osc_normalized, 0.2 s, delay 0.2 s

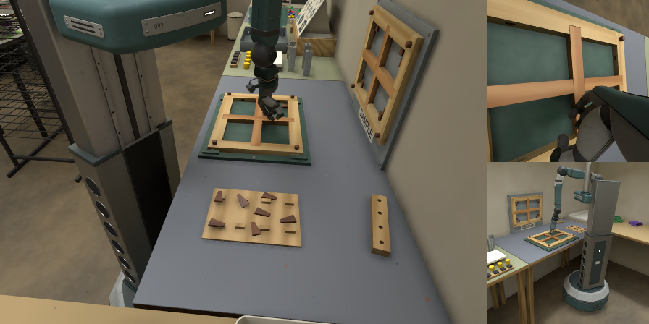R 175 403 857, 61 3 -79, -71 46 -53, 18, tips 17 24 107, 17 70 108, 6 44 74. Base. Camera 586 -389 1366, -45 65 -62, 82 58 1

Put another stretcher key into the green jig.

[0.144, -0.236, -0.023, 0.113, 0.045, -0.345, 0.67, 0.002, 0.017, 0.002, 0.000, 0.000, 0.000, 0.000, 0.000, 0.000, 0.000, 0.000, 0.000]
